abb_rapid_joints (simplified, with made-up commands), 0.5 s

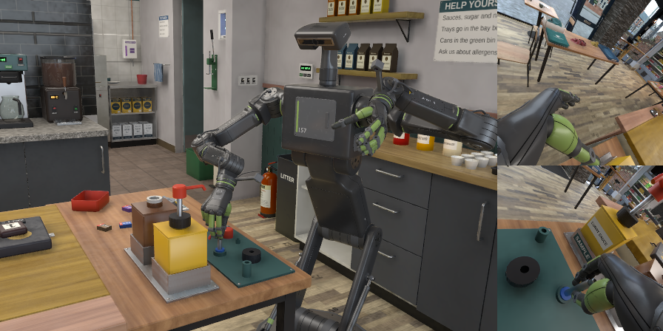R joints 55 28 -73 97 31 -69 53, 528 -53 66, 1 0 -100, 97 26 1, 5, tips 15 37 123, 23 58 125, 6 57 124, -10 41 57, -22 41 52. L joints 48 84 -21 138 55 -77 141, 458 312 413, 73 -51 -45, -47 -86 21, 96, tips 15 12 123, 21 -106 124, 4 -106 125, -13 -107 122, -28 -104 102. Torso joints 466. Base. Camera 1509 837 613, -76 -61 -24, -63 78 2
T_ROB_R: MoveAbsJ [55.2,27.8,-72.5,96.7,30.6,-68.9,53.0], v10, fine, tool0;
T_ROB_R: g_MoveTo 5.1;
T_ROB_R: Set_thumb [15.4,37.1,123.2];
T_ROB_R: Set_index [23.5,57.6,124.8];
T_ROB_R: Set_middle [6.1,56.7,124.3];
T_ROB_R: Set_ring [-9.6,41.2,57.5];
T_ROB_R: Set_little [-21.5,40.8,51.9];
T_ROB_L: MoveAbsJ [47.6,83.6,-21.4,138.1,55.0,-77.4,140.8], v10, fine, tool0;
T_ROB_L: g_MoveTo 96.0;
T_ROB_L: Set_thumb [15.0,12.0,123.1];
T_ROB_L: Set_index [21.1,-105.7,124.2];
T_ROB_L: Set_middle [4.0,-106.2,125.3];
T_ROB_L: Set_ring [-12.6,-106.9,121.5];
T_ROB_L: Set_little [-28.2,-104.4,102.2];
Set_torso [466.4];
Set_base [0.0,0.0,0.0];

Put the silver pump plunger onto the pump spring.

T_ROB_R: MoveAbsJ [62.7,29.7,-69.4,100.4,38.6,-75.9,51.5], v150, fine, tool0;
T_ROB_R: g_MoveTo 0.0;
T_ROB_R: Set_thumb [16.3,50.0,118.1];
T_ROB_R: Set_index [22.0,49.9,122.0];
T_ROB_R: Set_middle [5.7,51.2,122.1];
T_ROB_R: Set_ring [-10.6,42.2,56.5];
T_ROB_R: Set_little [-21.2,40.9,51.6];
T_ROB_L: MoveAbsJ [47.8,83.5,-21.3,138.0,55.1,-77.6,140.6], v10, fine, tool0;
Set_torso [465.5];
Set_base [0.0,0.2,0.0];
